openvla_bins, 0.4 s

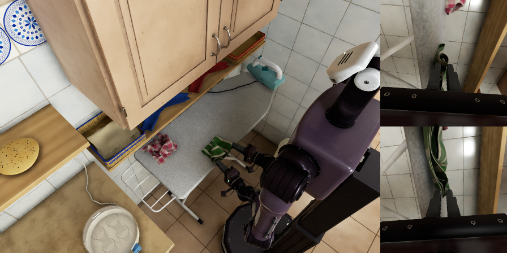R 239 105 1440, -80 -43 43, -8 -63 -78, 10. L 148 192 1380, -57 -61 55, -6 -64 -77, 10. Base. Camera 2140, -2 -58 -81

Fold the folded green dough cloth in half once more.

128 133 133 128 128 128 12 128 132 133 128 128 128 12 128 128 128
